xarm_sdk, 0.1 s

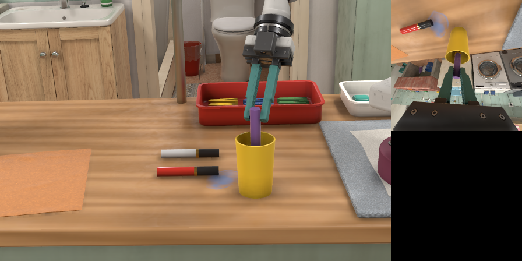R 199 231 143, -28 58 -76, -90 -43 0, 16. Camera -408 908 490, 69 -61 -38, -67 -74 -4
arm.set_servo_cartesian([199.0, 231.3, 143.4, 179.9, 40.4, -64.6])
arm.set_gripper_position(174)

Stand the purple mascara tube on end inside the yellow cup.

arm.set_servo_cartesian([199.0, 231.3, 121.4, 180.1, 39.9, -64.7])
arm.set_gripper_position(0)
